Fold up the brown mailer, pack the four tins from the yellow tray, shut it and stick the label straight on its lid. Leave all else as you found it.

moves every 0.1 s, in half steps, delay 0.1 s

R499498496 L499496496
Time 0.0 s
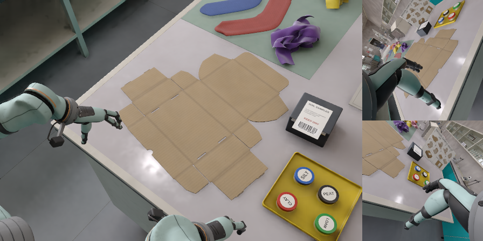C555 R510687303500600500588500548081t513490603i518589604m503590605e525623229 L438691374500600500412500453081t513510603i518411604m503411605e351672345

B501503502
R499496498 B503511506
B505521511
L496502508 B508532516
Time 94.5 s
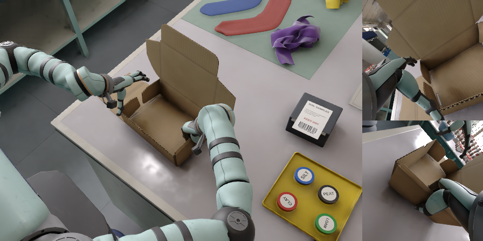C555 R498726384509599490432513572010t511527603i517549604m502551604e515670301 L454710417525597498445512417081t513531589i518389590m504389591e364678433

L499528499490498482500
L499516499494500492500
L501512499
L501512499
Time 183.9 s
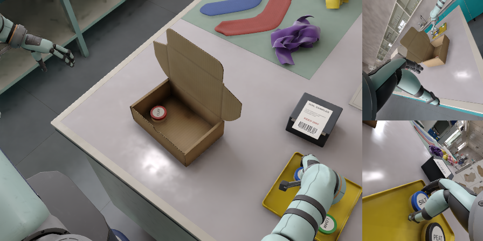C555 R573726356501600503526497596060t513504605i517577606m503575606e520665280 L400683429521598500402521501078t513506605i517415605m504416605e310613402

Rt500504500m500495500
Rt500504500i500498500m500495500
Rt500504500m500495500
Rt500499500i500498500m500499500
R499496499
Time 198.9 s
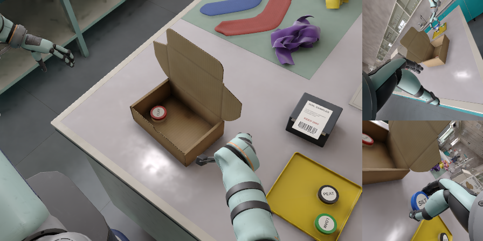C555 R525700360502600505538494592045t513508605i518565605m503566605e520641264 L400683429520598500402520501078t513506605i517415605m504416605e310613402

R432502581e509514596
R432504581
R432502581500500500500
R433500583
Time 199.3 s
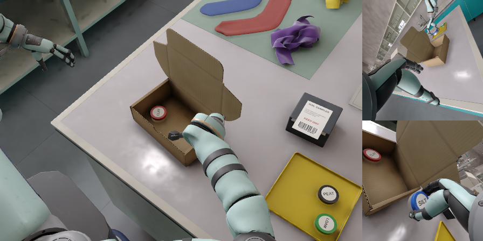C555 R510701378502600504538495592045t514508605i518566605m503566605e522645284 L401683430520598500402520501078t513506605i517415605m504416605e310613402

R433502583
R433504583
R437508578500500500500
R443516570
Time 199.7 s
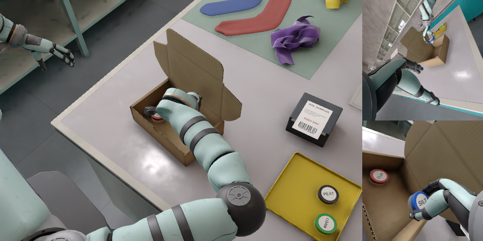C555 R495703397502600504538496592045t514508605i518566605m503566605e517648307 L400683429520598500402520501078t513506605i517415605m504416605e310613402

R454530558
R465548544e468534549
R481572523e475546529
R495588506e483558512
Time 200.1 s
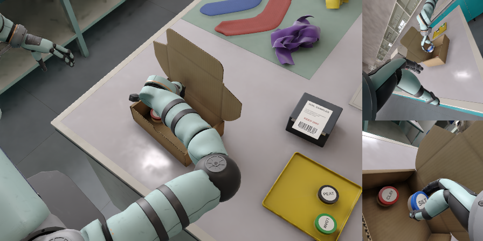C555 R484710411502600503538497592045t514508605i518566605m503566605e509654322 L400683430521598500402521501078t513506605i517415605m504416605e310613402

R500568497501498501500
R501536496
R501516496
R501506496
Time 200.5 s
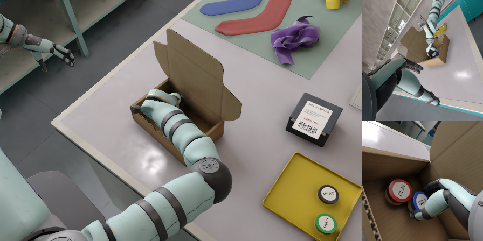C555 R483725412501600503538497593045t514508605i518566605m503566605e506663324 L400683430520598500402520501078t513506605i517415605m504416605e310613402

hold
R500498497
hold
hold
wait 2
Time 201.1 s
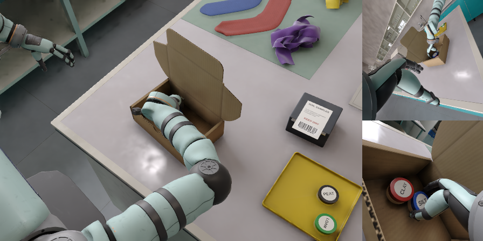C555 R483726412501600503538497593045t514508605i518566605m503566605e506664324 L400683430521598500402521501078t513506605i517415605m504416605e310613402

R501496496
hold
R501496496t500521497
hold
hold
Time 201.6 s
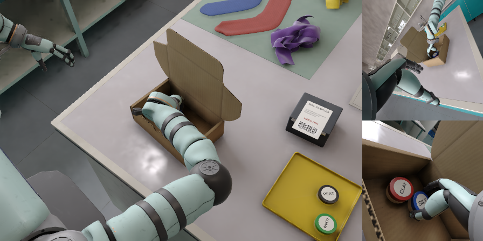C555 R484726412501600503538497593045t514508605i518566605m503566605e506664323 L400683430521598500402521501078t513506605i517415605m504416605e310613402

hold
Rt500511499i500494499m500496499
Rt501500500i500499500m500499500
Rt500499500i500501500m500501500
Rt500499500i500502500m500502500
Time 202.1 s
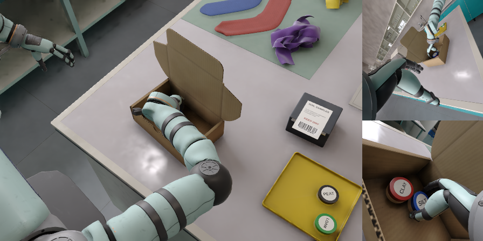C555 R484726412501600503538497593048t514506604i518566605m503567605e506664323 L400683430521598500402521501078t513506605i517415605m504416605e310613402

Rt500499500i500502500m500503500
Rt500498500i500503500m500503500
Rt500493500i500510500m500509500
Rt499488500i500515500m500514500
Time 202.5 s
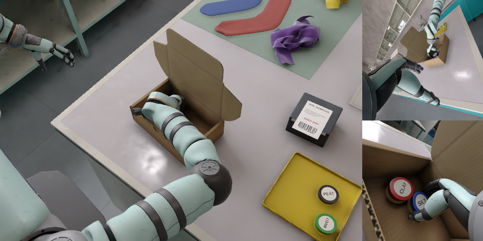C555 R484726412501600503538497593053t514504605i518570605m503570605e506664323 L400683430521598500402521501078t513506605i517415605m504416605e310613402

Ri500513500m500513500
Rt500496500
hold
Rt500501500
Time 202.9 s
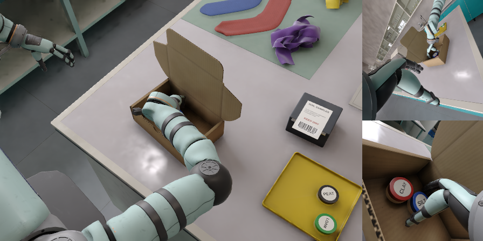C555 R484726412501600503538497593077t513495605i518585606m503584605e506664323 L400683430521598500402521501078t513506605i517415605m504416605e310613402

hold
R500496497
R500494497
R500490497
R500464497
R500422497
R505404489
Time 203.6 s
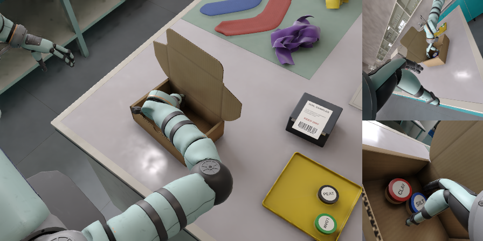C555 R484723412501600503538496593078t513495604i518585606m503585605e507662323 L400683430521598500402521501078t513506605i517415605m504416605e310613402

R516416474
R530436457e527454459
R545456441500502500500
R554472427
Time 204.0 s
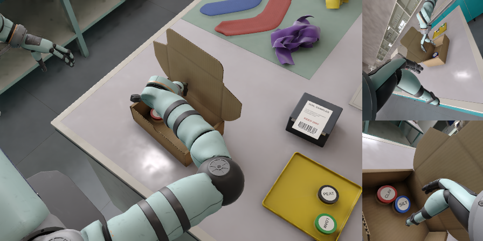C555 R487705407501600504538496593078t513495604i518585606m503585605e512650317 L400683430521598500402521501078t513506605i517415605m504416605e310613402

R562486416500500500500
R566492412
R568494410
R566494412500500500500
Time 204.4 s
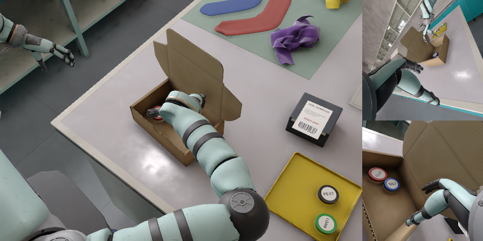C555 R501701390502600505538495592078t513495604i518585606m503585605e520647298 L400683429521598500402521501078t513506605i517415605m504416605e310613402

R566494412
R568494410
R568494410e491476410
R569494417e486472418
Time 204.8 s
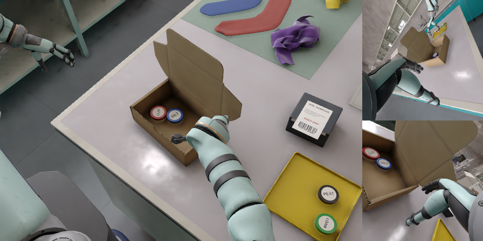C555 R516700371502600505538495592078t513495604i518585606m503585605e522644275 L400683429521598500402521501078t513506605i517415605m504416605e310613402

R574496424500502500500e484480430
R581498437500506500500
R587500448500508500500
R595502460499510499500
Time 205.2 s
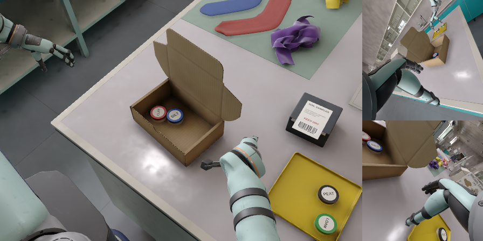C555 R533700354502600505540494592078t513495604i518585606m503585605e518639259 L400683429521598500402521501078t513506605i517415605m504416605e310613403

R601504468497512500500
R602506473500512500500
R601510474500512500500
R597518473499512499500
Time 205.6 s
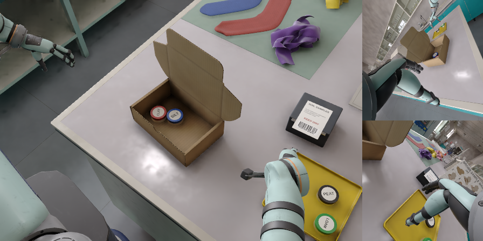C555 R555701347501600505547495588078t513495604i518585606m503585605e518641257 L400683429521598500402521501078t513506605i517415605m504416605e310613403

R594528476499512499500
R590540477499512499500
R586554479499512499500
R562546484500508497500
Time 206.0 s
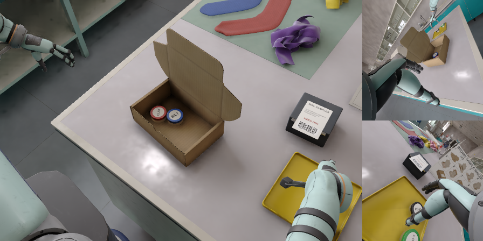C555 R577708341501600504555496584078t513495604i518585606m503585605e520648264 L400683429521598500402521501078t513506605i517415605m504416605e310612402

R525522494500504497500
hold
hold
hold
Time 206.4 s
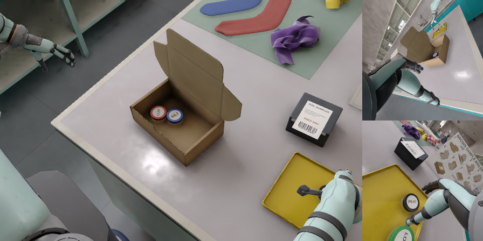C555 R585715340501600504558496581078t513495604i518585606m503585605e521654269 L401683429520598500402520501078t513506605i517415605m504416605e310612402

R499498499
R500504500t500503500i500498500m500497500
R502534510499500499500t500505500i500496500m500495500
R505560518i500496500m500495500
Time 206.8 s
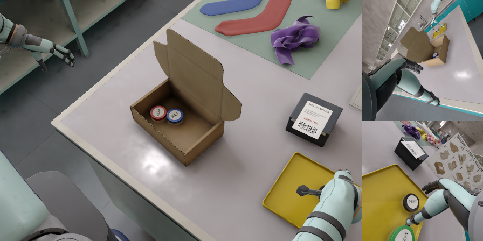C555 R585715340502600503558496581076t513495605i518584606m503584605e521654269 L400683429520598500402520501078t513506605i517415605m504416605e310612402

R505552513t500504500i500496500m500495500
R500528503t500505500i500496500m500495500
R499510499t500505500i500496500m500495500
R497500497t500504500i500496500m500495500
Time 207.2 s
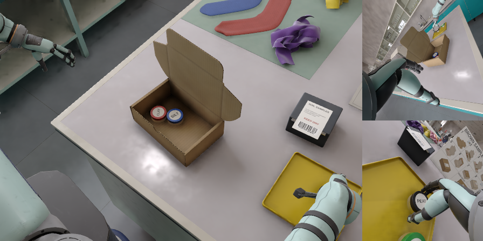C555 R586726342502600503558497581064t513501605i518578606m503577605e521661275 L401683430520598500402520501078t513506605i517415605m504416605e310612402

Rt500504500i500496500m500495500
Rt500504500i500496500m500495500
Rt500504500i500496500m500495500
Rt500504500i500496500m500495500
